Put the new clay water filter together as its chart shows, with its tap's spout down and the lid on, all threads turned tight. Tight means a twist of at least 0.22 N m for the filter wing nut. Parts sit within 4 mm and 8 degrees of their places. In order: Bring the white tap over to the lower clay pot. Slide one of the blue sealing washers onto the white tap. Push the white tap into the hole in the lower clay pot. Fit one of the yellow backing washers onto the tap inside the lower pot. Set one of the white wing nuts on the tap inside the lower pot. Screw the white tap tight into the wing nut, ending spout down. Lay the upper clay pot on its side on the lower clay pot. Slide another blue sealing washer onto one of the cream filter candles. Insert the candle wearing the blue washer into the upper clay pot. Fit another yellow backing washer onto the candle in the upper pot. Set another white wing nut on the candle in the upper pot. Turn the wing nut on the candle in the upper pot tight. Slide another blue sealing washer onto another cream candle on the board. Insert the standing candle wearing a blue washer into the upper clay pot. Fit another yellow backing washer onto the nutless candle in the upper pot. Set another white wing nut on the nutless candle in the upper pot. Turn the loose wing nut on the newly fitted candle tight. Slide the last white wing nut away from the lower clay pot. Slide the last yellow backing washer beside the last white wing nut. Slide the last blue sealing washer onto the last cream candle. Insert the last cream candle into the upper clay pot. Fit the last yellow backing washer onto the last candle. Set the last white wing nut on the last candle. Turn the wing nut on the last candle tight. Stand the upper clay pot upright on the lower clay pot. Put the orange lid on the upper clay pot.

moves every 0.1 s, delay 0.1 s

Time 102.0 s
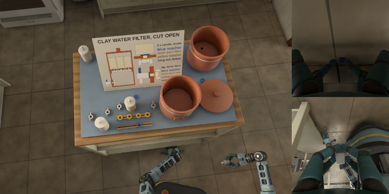C571 R646905264431572488514497401000t519495630i519508630m481518631r481482631e681862194 L556982293498594534400500492112t518592615i519407614m481481631r481520631e501904230

L497503503
L499504501501500500500
Rt500502500i500498499 L500503501
hold
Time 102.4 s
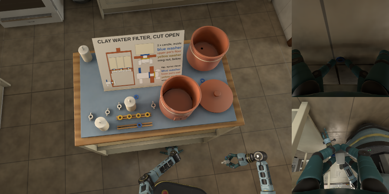C571 R646905264431572488514497401000t519494630i519507630m481518631r481482631e681862194 L555983295498593537400500492112t518592615i519407614m481481631r481520631e501904230

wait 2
Ri500497498 Lm500499499
hold
Ri500497499 L499499500500500499500
Rt500502499
hold
